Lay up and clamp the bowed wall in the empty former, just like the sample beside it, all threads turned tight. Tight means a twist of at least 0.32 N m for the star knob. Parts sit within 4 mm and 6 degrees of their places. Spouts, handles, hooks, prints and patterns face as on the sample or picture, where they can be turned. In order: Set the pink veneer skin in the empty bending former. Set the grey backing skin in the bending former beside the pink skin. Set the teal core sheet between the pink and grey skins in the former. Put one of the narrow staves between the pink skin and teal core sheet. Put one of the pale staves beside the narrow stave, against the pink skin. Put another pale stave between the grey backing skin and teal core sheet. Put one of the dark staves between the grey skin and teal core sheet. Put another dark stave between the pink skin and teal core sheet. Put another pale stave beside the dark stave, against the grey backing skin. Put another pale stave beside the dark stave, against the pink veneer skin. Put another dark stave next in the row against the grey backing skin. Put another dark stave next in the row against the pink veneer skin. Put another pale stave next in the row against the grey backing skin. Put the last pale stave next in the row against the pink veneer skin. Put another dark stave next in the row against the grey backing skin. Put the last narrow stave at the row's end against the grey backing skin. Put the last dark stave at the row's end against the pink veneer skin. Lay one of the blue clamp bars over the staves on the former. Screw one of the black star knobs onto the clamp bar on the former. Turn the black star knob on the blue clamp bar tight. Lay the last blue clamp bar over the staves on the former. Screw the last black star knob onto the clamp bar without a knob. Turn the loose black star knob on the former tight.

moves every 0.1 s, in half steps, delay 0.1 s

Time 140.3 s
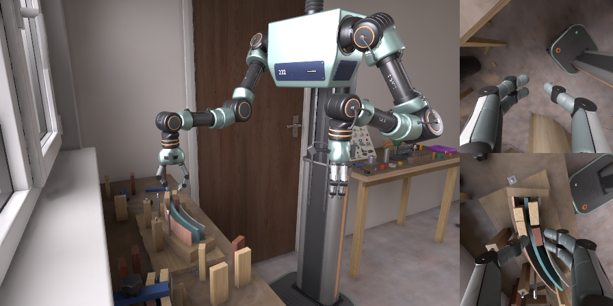C514 R449591491503600500599497511025t500479644i512521646m488521646e506528542 L572574437500600501519499598023t500521645i512481646m488481646e644533466

R458504632500580502500
R456506640500586502500i500501500
R458506636500586500500
R458506638500590500500
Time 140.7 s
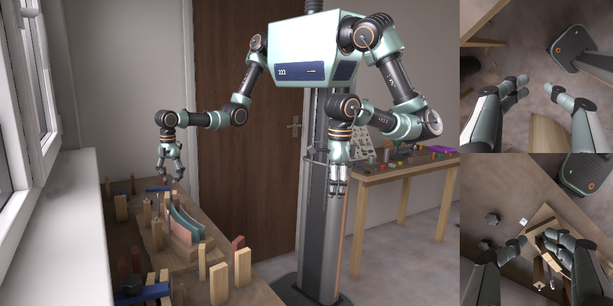C514 R440592517501600499590498456028t500477645i512522647m488522647e504535561 L572574437500600501519499598023t500521645i512481646m488481646e644533466

R458506636500588502500
R458504636502588502500
R458504638502590500500
R458504636500588500500
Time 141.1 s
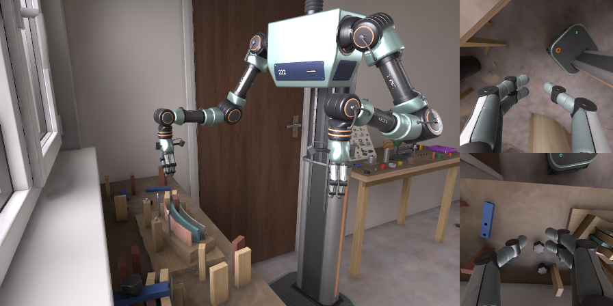C514 R431593544500600499547499411028t500477645i512522647m488522647e499534585 L572574437500600501519499598023t500521645i512481646m488481646e644533466

R458506636500588500500
R458506638500588500500
R460506636502588500500
R463504626502582500500
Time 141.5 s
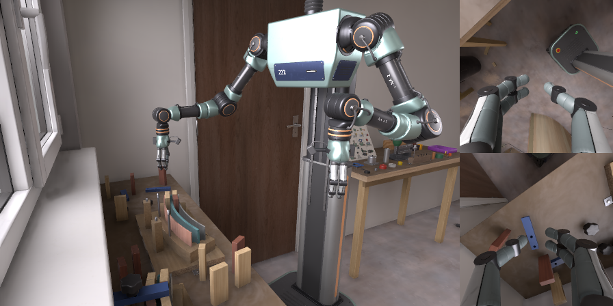C514 R422595572500600499487499401028t500477645i512522647m488522647e494526604 L572574437500600501519499598023t500521645i512481646m488481646e644533466

R467504612502574500500
R475500581500552502500
R485498551500534502500
R495498524500516500500
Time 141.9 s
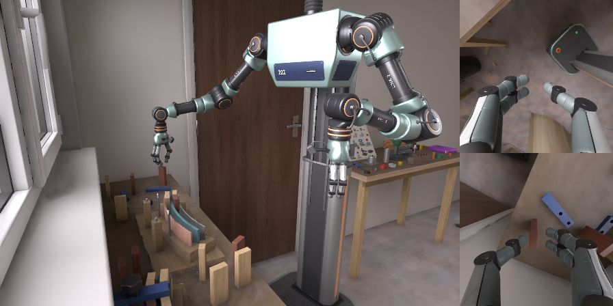C514 R415596593500600500444500417028t500477645i512522647m488522647e490519614 L572574438500600501519499598023t500521645i512481646m488481646e644533466

hold
hold
hold
hold
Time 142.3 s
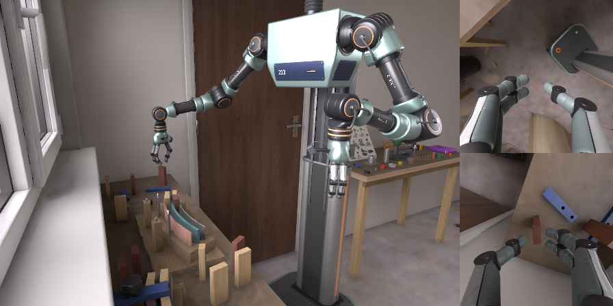C514 R414596594500600500440500420028t500477645i512522647m488522647e489518614 L572574437500600501519499598023t500521645i512481646m488481646e644533466

hold
R504498498
hold
R504498498
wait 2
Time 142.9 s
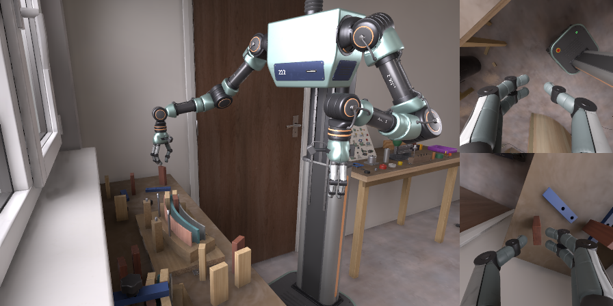C514 R415596594500600500440500420028t500477645i512522647m488522647e489518614 L572574437500600501519499598023t500521645i512481646m488481646e644533466

hold
R502504500
R502512502
R502526500500502500500
R502534498t500502500i500497500m500498500
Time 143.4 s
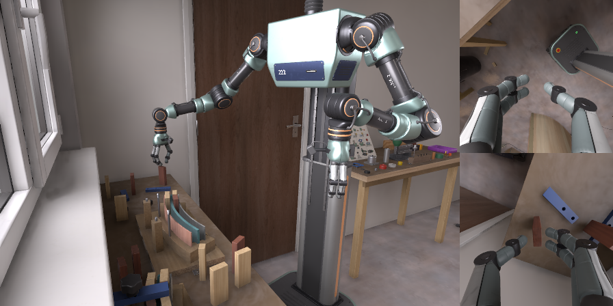C514 R415598594500600500440500420028t500477645i512522647m488522647e489518614 L572574437500600501519499598023t500521645i512481646m488481646e644533466

R502530498t500504499i500497499m500496499
R502518500t500502500i500498500m500498500
R504508502t500505499i500496499m500495499
Rt500499500i500501500m500500501
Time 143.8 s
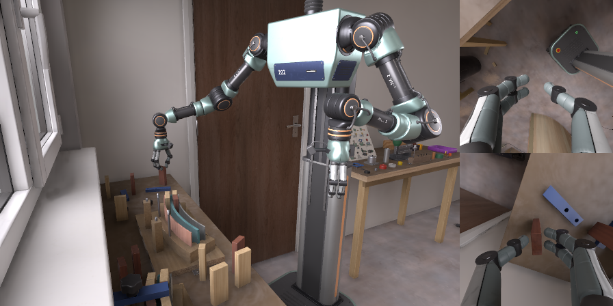C514 R415604594501600500440500420023t500479645i512520646m488520646e489520610 L572574437500600501519499598023t500521645i512481646m488481646e644533466

R502498500t500499500i500500501m500501500
Rt500503501i500496501m500496500
Rt500503501i500496500m500495500
Rt500504501i500494500
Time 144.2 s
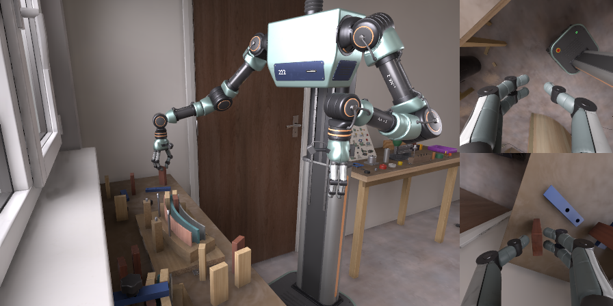C514 R415604594500600500440500420019t500481645i512518647m488517647e489520609 L572574437500600501519499598023t500521645i512481646m488481646e644533466

Rt500505500i500494500m500495500
Rt500503500m500495500
Rt500503499i500497499m500497499
Rt500510496i500493497m500493497
Rt500516493i500489495m500489495
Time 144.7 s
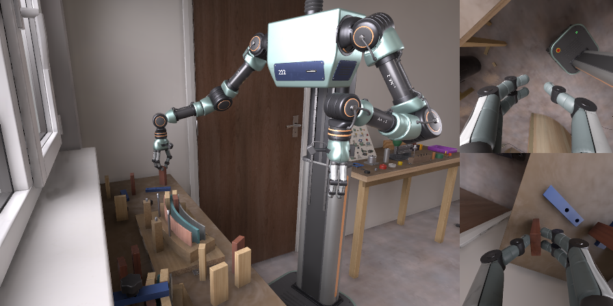C514 R415604594500600500440500420014t500483646i512514647m488514647e489520609 L572574437500600501519499598023t500521645i512481646m488481646e644533466

Rt500518491i500487494m500487494
Rt500518492
Ri500487494
Rm500486495
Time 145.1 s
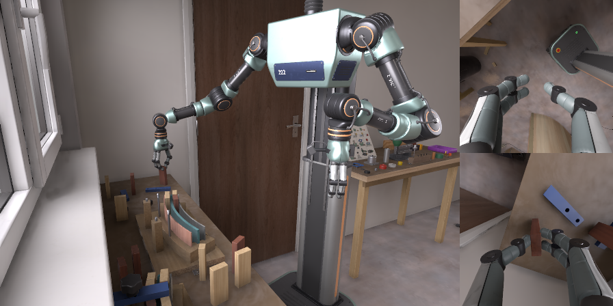C514 R415604594501600500440500420011t500485645i512513647m488513646e489520609 L572574437500600501519499598023t500521645i512481646m488481646e644533466

hold
R502490498
R504476494500502502500
R509464479500504502500
